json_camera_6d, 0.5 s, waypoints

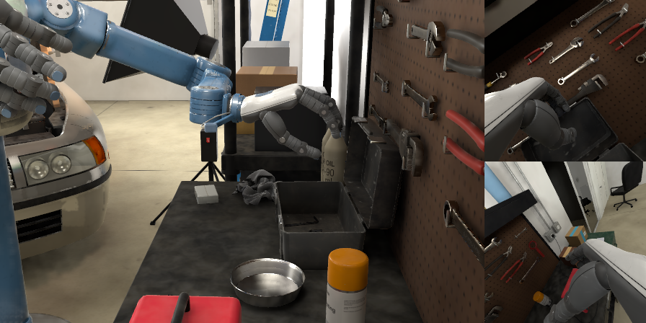R -250 -137 736, 83 40 39, 20 44 -88, 136, tips 21 -16 175, 30 148 177, 6 149 178, -18 150 173, -40 147 146. L 178 -46 1207, 75 66 6, -64 69 35, 43, tips 21 -34 177, 30 -99 178, 5 -98 178, -18 -99 173, -39 -102 155. Camera 596, -1 -95 -31
{"right": {"position": [-0.250, -0.137, 0.736], "rotation": [0.518, -0.808, -0.281, 0.203, 0.436, -0.877], "gripper": 0.136, "thumb": [0.021, -0.016, 0.175], "index": [0.030, 0.148, 0.177], "middle": [0.006, 0.149, 0.178], "ring": [-0.018, 0.150, 0.173], "little": [-0.040, 0.147, 0.146]}, "left": {"position": [0.178, -0.046, 1.207], "rotation": [-0.192, 0.304, -0.933, -0.636, 0.686, 0.354], "gripper": 0.043, "thumb": [0.021, -0.034, 0.177], "index": [0.030, -0.099, 0.178], "middle": [0.005, -0.098, 0.178], "ring": [-0.018, -0.099, 0.173], "little": [-0.039, -0.102, 0.155]}}

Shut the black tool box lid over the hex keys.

{"right": {"position": [-0.250, -0.137, 0.736], "rotation": [0.517, -0.808, -0.282, 0.203, 0.436, -0.877], "gripper": 0.136, "thumb": [0.021, -0.015, 0.175], "index": [0.030, 0.148, 0.177], "middle": [0.006, 0.149, 0.178], "ring": [-0.018, 0.150, 0.173], "little": [-0.040, 0.147, 0.146]}, "left": {"position": [0.251, -0.098, 1.252], "rotation": [-0.033, 0.313, -0.949, -0.633, 0.728, 0.263], "gripper": 0.043, "thumb": [0.021, -0.034, 0.177], "index": [0.030, -0.098, 0.178], "middle": [0.005, -0.098, 0.178], "ring": [-0.018, -0.099, 0.172], "little": [-0.039, -0.102, 0.155]}}
